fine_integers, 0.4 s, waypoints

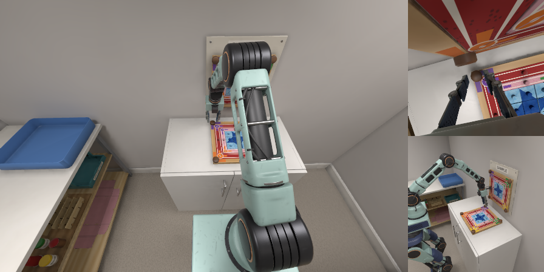R 664 65 861, 20 0 -98, 0 -100 0, 44. Base. Camera -4 133 1509, 63 -1 -77, -2 -100 0
66426,6478,86086,-31251,-75,-3203,4386,0,0,0

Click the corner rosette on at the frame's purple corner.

66430,6485,85287,-31250,-78,-3199,4376,1,1,0
